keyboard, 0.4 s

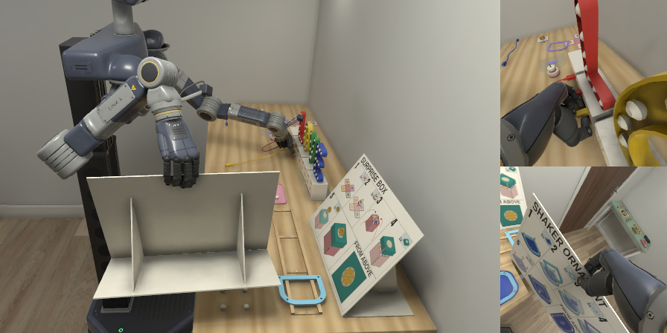R -127 446 752, -6 99 9, 51 11 -85, 0, tips 18 47 122, 20 59 125, 6 54 125, -12 48 119, -28 54 110. L 231 777 1599, 46 89 -2, 7 -5 -100, 8, tips 17 -30 106, 18 -63 108, 6 -44 67, -10 -42 57, -22 -40 53. Base. Camera 1667, 2 47 88, 100 -4 0

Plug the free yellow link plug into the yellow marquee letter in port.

L> a9 r14 s1 e1 thumb 1 2 0 index 0 -1 0 middle 0 0 4 ring 0 2 4 little 1 1 4
